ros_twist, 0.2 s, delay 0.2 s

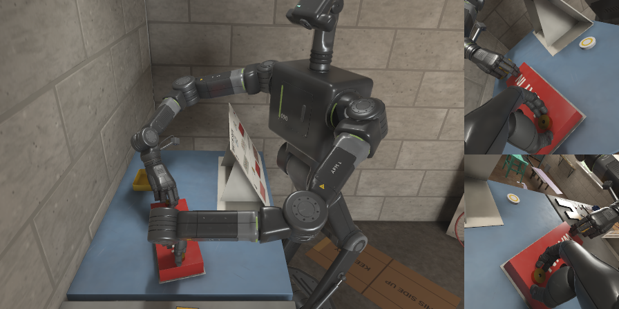R 457 -128 62, -1 -1 -100, -16 99 -1, 30, tips 15 24 124, 24 69 125, 6 70 125, -10 41 65, -21 39 59. L 506 118 63, 0 0 -100, 43 90 0, 31, tips 15 -23 124, 23 -69 125, 6 -70 125, -10 -40 66, -22 -40 58. Base. Camera 707 760 750, -42 -77 -49, -88 47 3

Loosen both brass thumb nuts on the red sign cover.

right_twist: {linear: {x: 0.000, y: 0.000, z: 0.000}, angular: {x: 0.00, y: 0.00, z: 0.00}}
right_gripper: {position: 0.030}
right_thumb: {thumb_x: 0.000, thumb_y: 0.000, thumb_z: 0.000}
right_index: {index_x: 0.000, index_y: 0.000, index_z: 0.000}
right_middle: {middle_x: 0.000, middle_y: 0.000, middle_z: 0.000}
right_ring: {ring_x: 0.000, ring_y: 0.000, ring_z: 0.000}
right_little: {little_x: 0.000, little_y: 0.000, little_z: 0.000}
left_twist: {linear: {x: 0.000, y: 0.000, z: 0.000}, angular: {x: 0.00, y: 0.00, z: 0.00}}
left_gripper: {position: 0.031}
left_thumb: {thumb_x: 0.000, thumb_y: 0.000, thumb_z: 0.000}
left_index: {index_x: 0.000, index_y: 0.000, index_z: 0.000}
left_middle: {middle_x: 0.000, middle_y: 0.000, middle_z: 0.000}
left_ring: {ring_x: 0.000, ring_y: 0.000, ring_z: 0.000}
left_little: {little_x: 0.000, little_y: 0.000, little_z: 0.000}
cmd_vel: {linear: {x: 0.000, y: 0.000}, angular: {z: 0.00}}
